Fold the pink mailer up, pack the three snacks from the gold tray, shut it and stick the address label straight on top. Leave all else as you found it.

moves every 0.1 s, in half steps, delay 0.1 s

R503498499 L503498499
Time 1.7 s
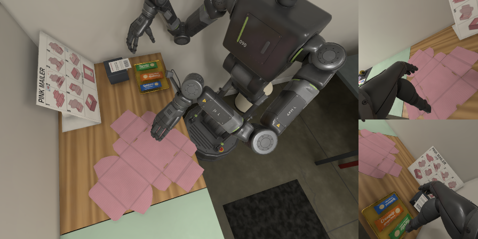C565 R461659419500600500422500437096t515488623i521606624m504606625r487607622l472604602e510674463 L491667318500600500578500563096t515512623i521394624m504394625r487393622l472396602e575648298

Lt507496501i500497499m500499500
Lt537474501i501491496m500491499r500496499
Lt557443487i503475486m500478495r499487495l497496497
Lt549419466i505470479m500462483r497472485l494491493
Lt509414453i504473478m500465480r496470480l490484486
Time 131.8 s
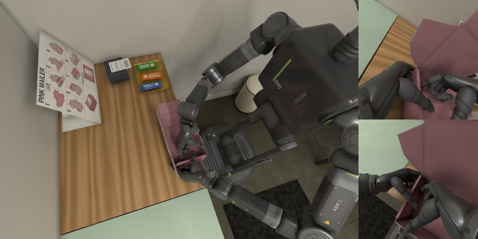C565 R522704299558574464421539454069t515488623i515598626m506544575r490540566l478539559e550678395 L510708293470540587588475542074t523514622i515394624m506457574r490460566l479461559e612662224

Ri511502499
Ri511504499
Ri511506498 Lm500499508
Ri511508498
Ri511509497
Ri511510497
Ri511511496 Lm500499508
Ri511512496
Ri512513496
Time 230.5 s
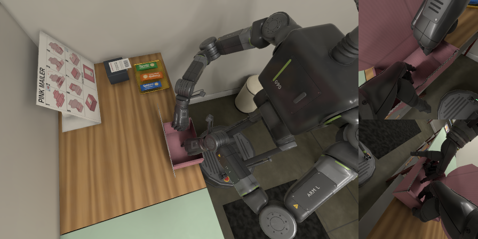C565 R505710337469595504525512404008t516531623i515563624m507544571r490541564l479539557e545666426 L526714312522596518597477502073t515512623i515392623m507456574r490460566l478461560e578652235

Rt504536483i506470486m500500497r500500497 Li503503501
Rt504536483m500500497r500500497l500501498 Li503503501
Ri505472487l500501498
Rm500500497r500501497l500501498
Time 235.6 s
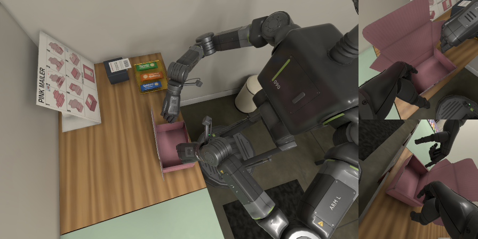C565 R494689342476597504498504400027t515518624i515575625m507543574r490541565l479539559e541660429 L516683298520592534597478504059t515504625i515404626m507456574r490460566l479461560e582636222

R493490534488538494500t500499500 L495488466518490510500t500490501i500511501m500500498r500499498l500500498
R493490534490538494500 L497488466518488510500t500499500i500502500m499500500r500499500l500501500
R493488534490536494500t500498500i500501500 L497486468516490510500t500499499i501501499r500500501
R493488534490536494500 L497486466516490510500t500501499i500499499m500500501l500500501
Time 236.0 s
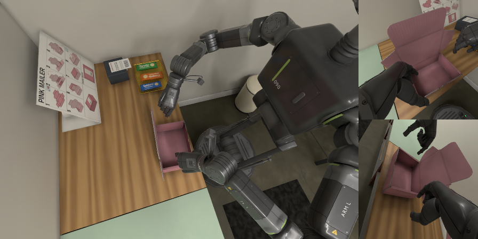C565 R492688349481598502471496405028t515517624i515577625m507543574r490540566l478539560e546660435 L515681292510588546598484509054t515501625i515407626m506456574r490460566l479461559e592637217

R491490534490536494500i500502500 L495486466518490510500t500498499i500503499
R487494534492538494500 L501488464518488510500t500496500i500504500
R483496534494542496500t500499500 L503488460518488510500t500495500i500505500
R479496535496544496500 L507490458518490510500t500495500i500504500
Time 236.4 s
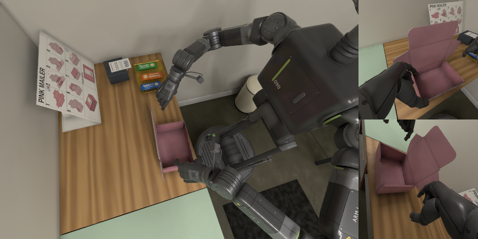C565 R490686357485599500445492417030t515516624i515578625m507543574r490540566l478539560e551661439 L514678284500582558598489515048t515497624i515412625m506456574r490460566l479461560e601636213

R477496533498544494500t500498500i500501500 L507490456518490510500t500495500i500505500
R475498533498542494500 L507490458516490510500t500496500i500504500
R475498535498542494500 L507490458516490510500t500496500i500505500
R477500535498544494500 L507492458518490510500t500496500e542482487
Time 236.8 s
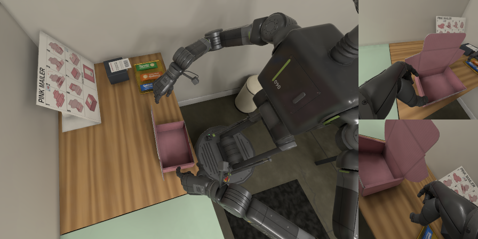C565 R484686364490600502421493439032t515514624i515579625m507543574r490540566l478539560e552662439 L515676276490573567598493521040t515492624i515418625m506456574r490460566l479461560e612635209

R477498533498544494500t500499500i500501500 L507492458518490510500t500496500i500505500
R475498535498542494500 L507490458518490510500t500496500
R475498535498542494500t500499500i500502500 L507490460518490508500t500496500i500505500
R475498535498544494500 L505490458518490508500t500496500
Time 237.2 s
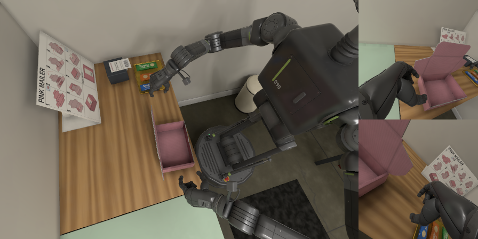C565 R479686372496600501405497470034t515513624i515581625m507543574r490540566l478539560e552664436 L516674266480561576596497528031t515486624i515424625m506456574r490460566l479461560e620631207

R475500535498544494500t500499500 L505492458518488510500t500496500i500505500
R477502539498544496500 L503492462516490510500t500496500
R479504543498548496500t501498500i500501500 L501492468514492508500t500496500i500503500
R481512553500554498500 L495492478510494506500t500496500
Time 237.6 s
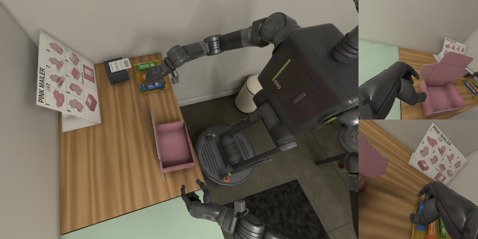C565 R474687380500600500400500504036t515512624i515582625m507543574r490540566l478539560e551666433 L515672258471551581594499535024t515481624i515428625m506456574r490460566l479461560e626631207

R484518558500556500500t500498500i500501500 L488494486508494504500t500496500i500502500
R486524562500558500500 L484494490506496504500t500496499i500505499r500500499
R488524564502560500500i500502500 L484496492506496504500t501487497i502514497m500500498r500500497l500500498
R488524562502560500500 L484496492506496504500t499500500i499500500m500500501r500500499l501500500
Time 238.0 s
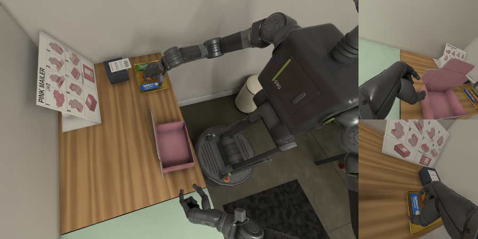C565 R471692393500600500411500546038t515511624i515583625m507543574r490540566l478539560e551669430 L512671256467546582593500538011t516472623i516437624m506456573r490460565l478461559e625634208

R486522562502560500500t500499500 L484496492506496504500t500493499i500506499m500500499r500500499l500500499
R486522562500560500500 L486494490506496504500t499503501i498495501m500500501r500500502l500500501
R486522562502560502500t500498500i500501500 L486494490506496504500t500498500i500503500r500500501
R488522562502558500500 L486496490506496502500t500492498i501508498m500500498r500499498l501500498
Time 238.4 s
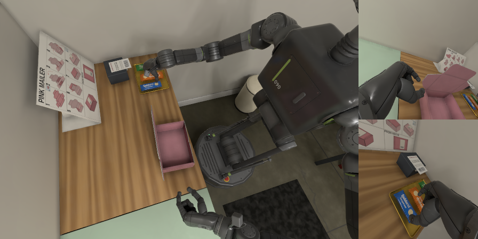C565 R468697405500600500435500576039t515510624i515584625m507543574r490540566l478539560e550670425 L509670254464542583592500540013t515473624i515435625m507456574r490460566l478461559e624638209

R488522562502558500500i500501500 L484494490506496502500t500500501i500499501m500500501r500500501l501500500
R488522562500560500500 L484494490506496504500r500500501l500500501
R488520558500556500500 L486496492506498504500
R493512536502534500500 L492496496
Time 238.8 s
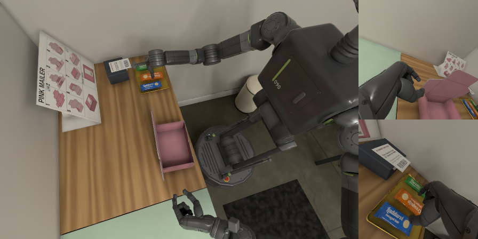C565 R465702419501600499476501597041t515509624i515585625m507543574r490540566l478539560e545670419 L505669252461537584591500542012t515472624i515434626m507456575r490460566l478461560e623641210

R498502514502512502500
hold
R502498500500500500500
hold
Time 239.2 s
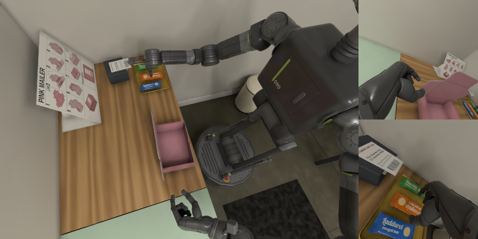C565 R465702420500600500478500598041t515509624i515585625m507543574r490540566l478539560e545669418 L505669252461537584591500542013t515473624i515434626m507456575r490460566l478461560e622642211

hold
hold
hold
R504496502 L504496500
R506496502
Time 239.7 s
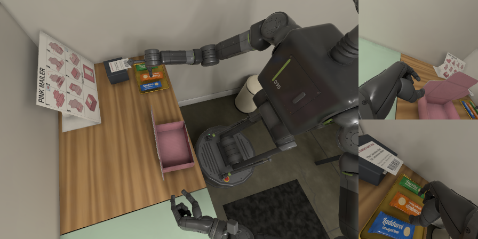C565 R465702419500600500478500598041t515509624i515585625m507543574r490540566l478539560e545669418 L505669252461537584591500542013t515473624i515434626m507456575r490460566l478461560e622642211

R504496502 L504496502
hold
hold
hold
R506532508e510506510
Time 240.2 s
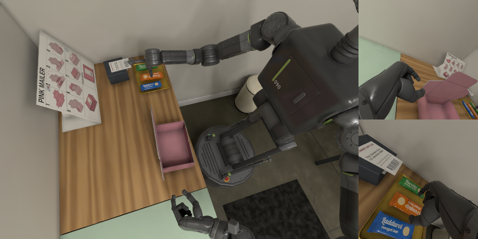C565 R465702420500600500478500598041t515509624i515585625m507543574r490540566l478539560e545669418 L505669252461537584591500542013t515473624i515434626m507456575r490460566l478461560e623641210

R510562514
R508568512
R502550504
R502530500
